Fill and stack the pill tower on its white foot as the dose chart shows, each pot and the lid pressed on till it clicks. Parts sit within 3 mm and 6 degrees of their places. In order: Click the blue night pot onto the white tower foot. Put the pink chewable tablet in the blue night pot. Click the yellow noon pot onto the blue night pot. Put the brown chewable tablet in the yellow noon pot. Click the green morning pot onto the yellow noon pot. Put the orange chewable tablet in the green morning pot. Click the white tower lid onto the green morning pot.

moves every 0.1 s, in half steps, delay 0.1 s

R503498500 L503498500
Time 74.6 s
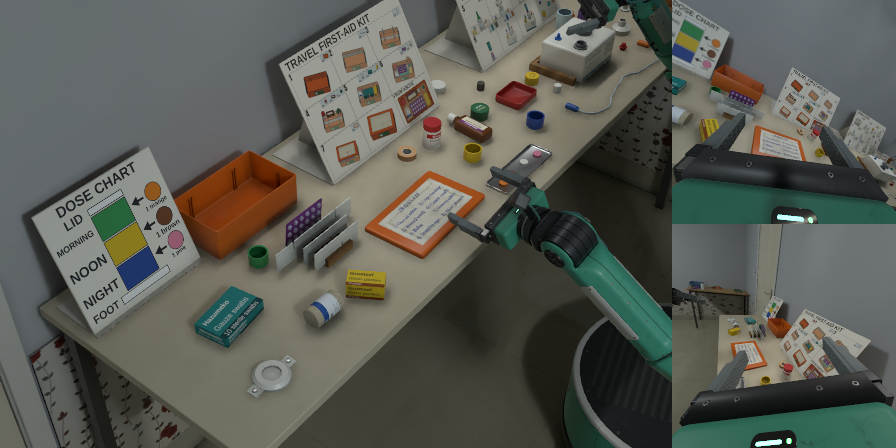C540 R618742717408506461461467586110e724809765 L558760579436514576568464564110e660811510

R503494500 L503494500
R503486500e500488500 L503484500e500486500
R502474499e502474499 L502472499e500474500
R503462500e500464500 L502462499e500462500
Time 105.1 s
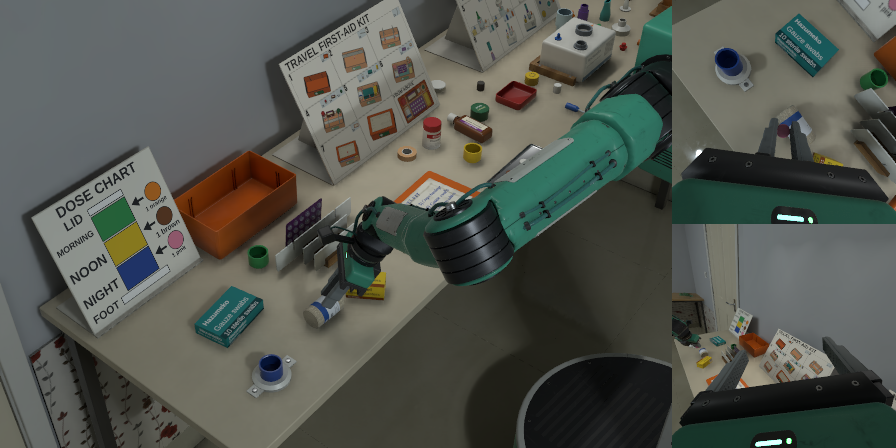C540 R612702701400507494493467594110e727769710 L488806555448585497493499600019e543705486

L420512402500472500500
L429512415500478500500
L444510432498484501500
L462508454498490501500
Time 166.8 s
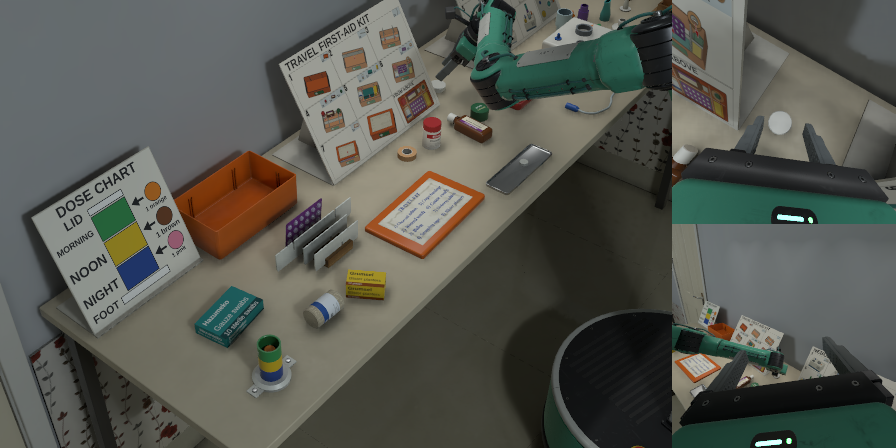C540 R661702750401506511508467594110e776770739 L563811766446582518532500595058e583754664

L489508495
L496508498
hold
hold
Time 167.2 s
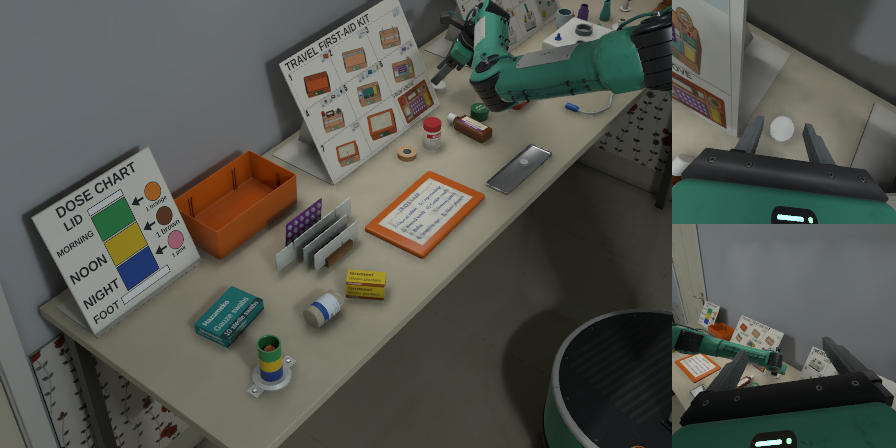C540 R661702750401506511508467594110e776770739 L561813766447583519533500594058e583754663

hold
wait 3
L498498494
hold
hold
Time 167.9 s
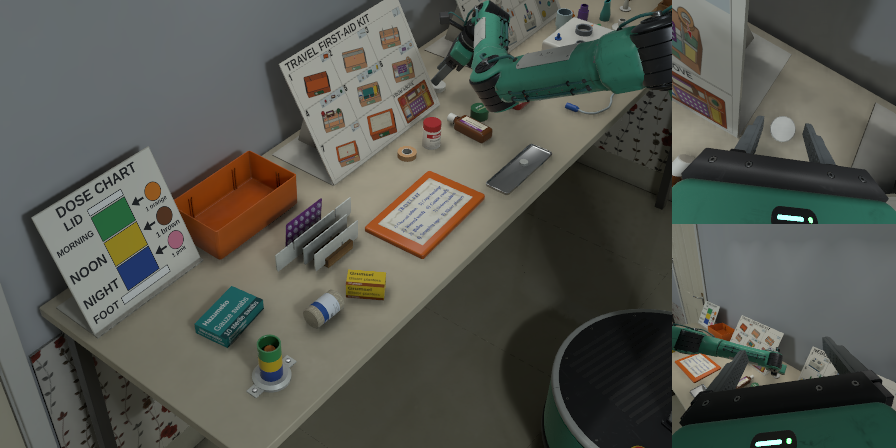C540 R662702750401506511508467594110e776770739 L561813766447582519533500594058e583754663

hold
L499510498
L497524500
L497530500
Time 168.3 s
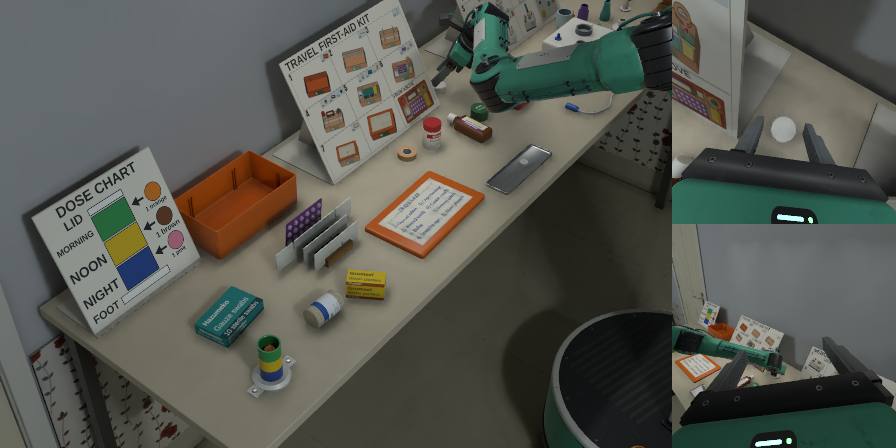C540 R661702750401506511508467594110e776770739 L561815766447583519533500594058e583755663

L497528500
L496520498
L496508498
L499500498
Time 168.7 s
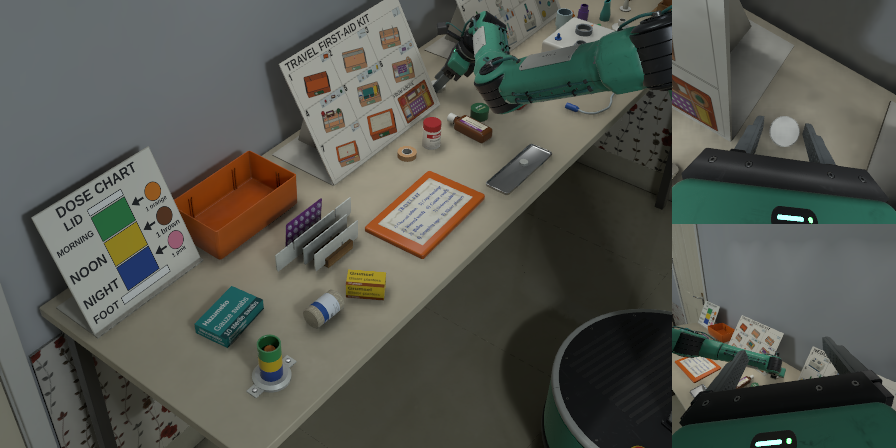C540 R661702750401506511508467594110e776770739 L560821766447583519533500594058e585756664

hold
L500498497501500502473
hold
L499500498
hold
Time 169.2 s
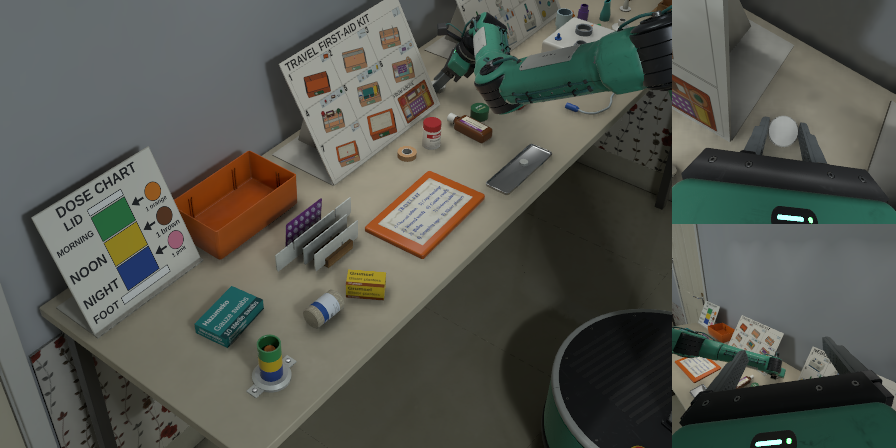C540 R662702750401506511508467594110e776770739 L560821766446582519533500594041e586756664

hold
hold
L503482488
L508462477
